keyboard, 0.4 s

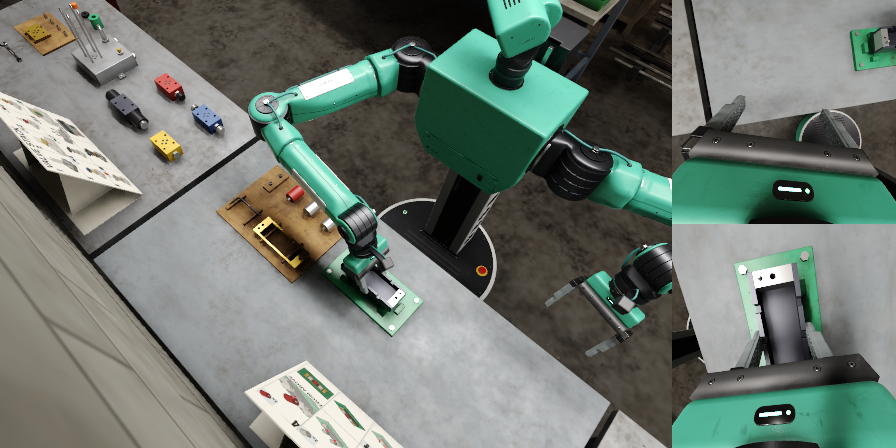R 121 1034 440, 25 93 -25, -70 0 -72, 60. L 517 889 278, -45 86 -25, -48 0 88, 110. Base. Camera 1084, 2 86 50, 100 -2 0

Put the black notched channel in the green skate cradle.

R> d1 f1 x10
